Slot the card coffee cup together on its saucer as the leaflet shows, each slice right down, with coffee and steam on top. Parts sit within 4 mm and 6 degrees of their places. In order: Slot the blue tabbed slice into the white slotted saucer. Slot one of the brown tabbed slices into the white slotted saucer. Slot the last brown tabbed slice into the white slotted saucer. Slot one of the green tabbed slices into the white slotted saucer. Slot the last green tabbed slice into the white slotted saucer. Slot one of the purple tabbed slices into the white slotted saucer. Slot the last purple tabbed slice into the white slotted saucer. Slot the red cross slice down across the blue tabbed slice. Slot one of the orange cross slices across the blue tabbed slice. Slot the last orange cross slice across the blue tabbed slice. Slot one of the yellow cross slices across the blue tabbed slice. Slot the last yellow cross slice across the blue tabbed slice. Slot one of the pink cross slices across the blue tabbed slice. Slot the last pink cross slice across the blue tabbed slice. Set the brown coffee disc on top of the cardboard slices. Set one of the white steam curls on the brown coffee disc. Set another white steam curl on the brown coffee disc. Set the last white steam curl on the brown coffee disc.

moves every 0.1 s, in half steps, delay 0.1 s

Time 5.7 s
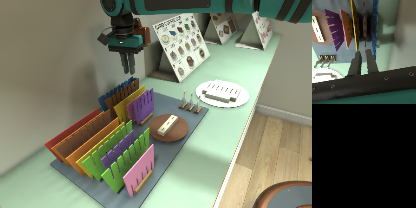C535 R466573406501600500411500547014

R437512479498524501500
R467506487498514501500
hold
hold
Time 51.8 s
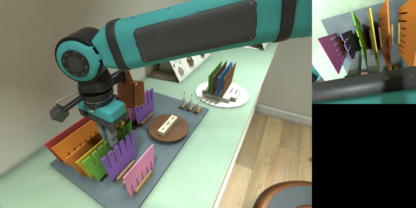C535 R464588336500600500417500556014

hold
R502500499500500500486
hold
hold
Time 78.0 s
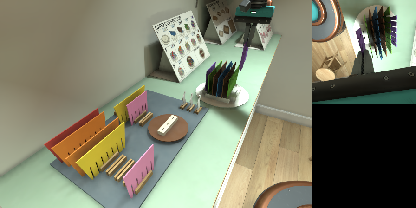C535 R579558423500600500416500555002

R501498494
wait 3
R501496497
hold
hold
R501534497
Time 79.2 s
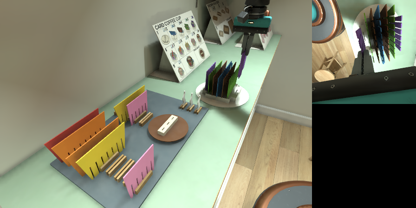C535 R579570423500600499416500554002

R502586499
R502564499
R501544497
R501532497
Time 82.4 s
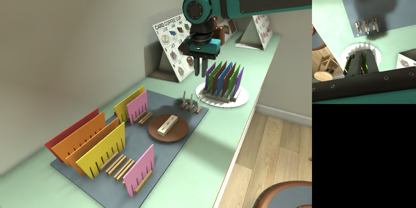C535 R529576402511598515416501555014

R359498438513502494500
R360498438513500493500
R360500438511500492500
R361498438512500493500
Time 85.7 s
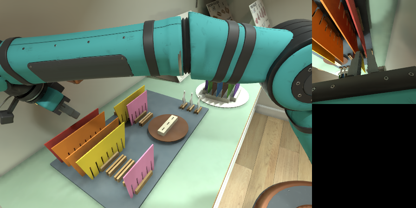C535 R433581361528586542417500556014

R504538502
R504538502
R504526502
hold
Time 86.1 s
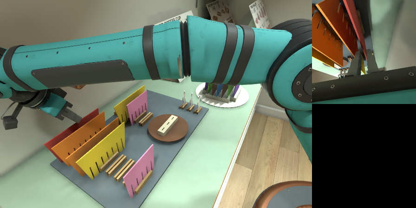C535 R434587361528586542417500556014

hold
R503498500500500500486
hold
hold
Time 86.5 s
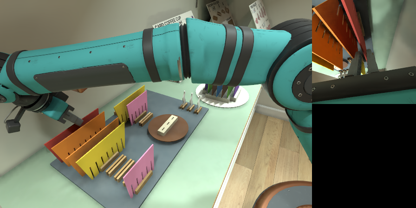C535 R434588361528586542417500556003

hold
R501494502
R501472502
R501444502
R503406500
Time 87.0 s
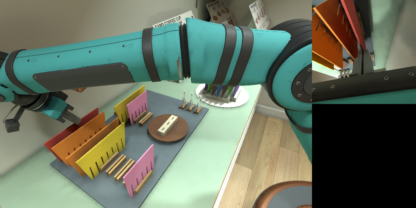C535 R434586361529586542417500556002

R504378502
R507358502
R514356507
R534376519500494500500
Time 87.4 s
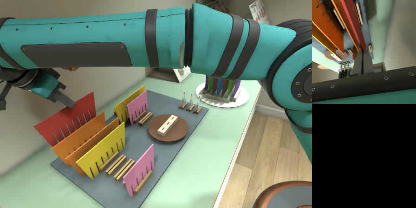C535 R434567361528586541417500556002

R558402533500486500500
R583436549500474500500
R601460558500464500500
R611480565500456500500
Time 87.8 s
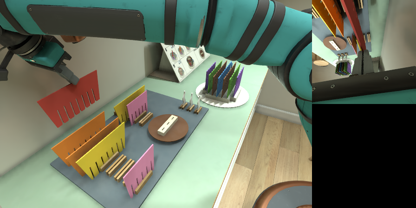C535 R444554367524586544412501547002

R622490569500454500500
R626494571501454502500
R629496572501456502500
R630496571501456502500
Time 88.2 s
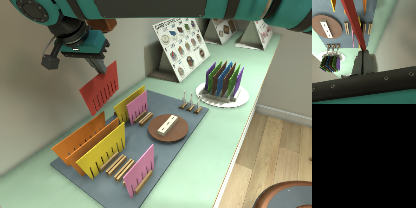C535 R462554378513586549403500525002

R629496571500456500500
R629496571500456500500
R629496571500456500500
R629498570500456502500
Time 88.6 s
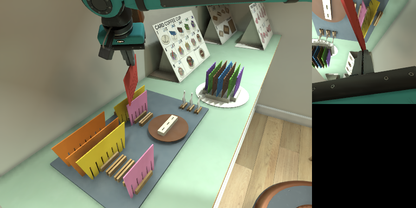C535 R481554389501587550400501501002

R630498569500456502500
R629498568500456502500
R629496568502454500500
R629496568502456500500
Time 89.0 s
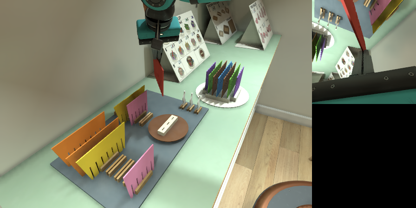C535 R501554400489587548402500478002

R630496568502456500500
R629496567500456500500
R629496567500456500500
R630496567500456500500
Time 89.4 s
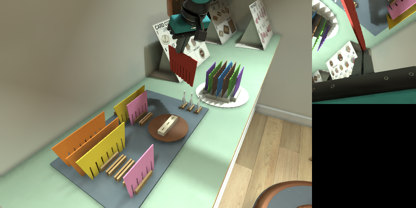C535 R520554410478587544410500455002

R629496566502456501500
R630496567502456501500
R628496566503456499500
R624498562501454498500
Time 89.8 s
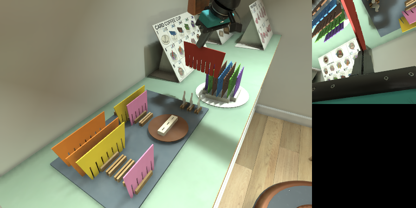C535 R539554421468587538423499436002

R615498558501454498500
R601500549500456500500
R587504541501462501500
R575514536
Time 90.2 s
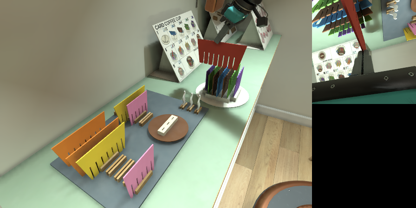C535 R556554429460587529440500420002

R565524531501486499500
R546522521
hold
hold
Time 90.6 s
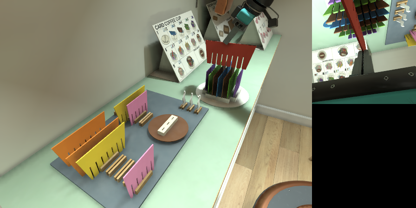C535 R564557433458587527445500416002

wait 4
R500498497
R501498494
hold
hold
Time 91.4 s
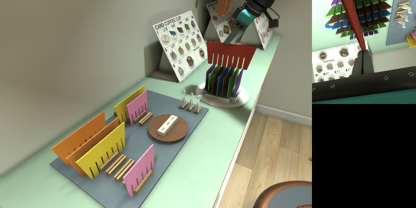C535 R564558433458587527445500416002

hold
hold
R499504498
R497514500
R497528500
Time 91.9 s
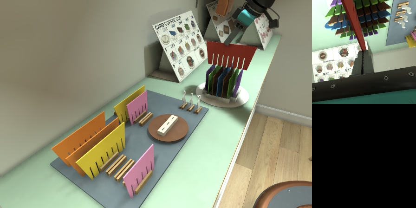C535 R564558433458587527445500416002

R499540498
R500552497
R500562497
R502568499
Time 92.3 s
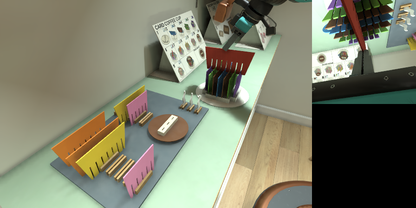C535 R563566433458587528445500416002

R502572499
R502572499
R503572498
R502564496
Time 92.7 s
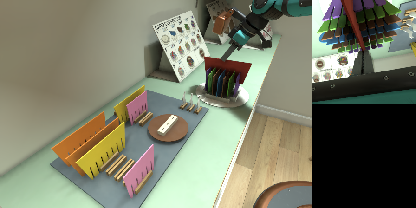C535 R563577433458587527445500416002

R502550496
R500530497
R502514499
hold
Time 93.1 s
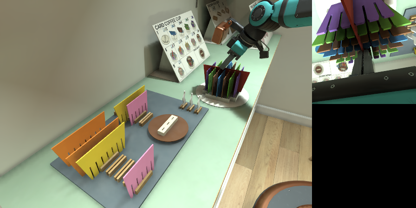C535 R563583433458587528445500416002

hold
hold
R500498497500500500514
R500498497500500500508
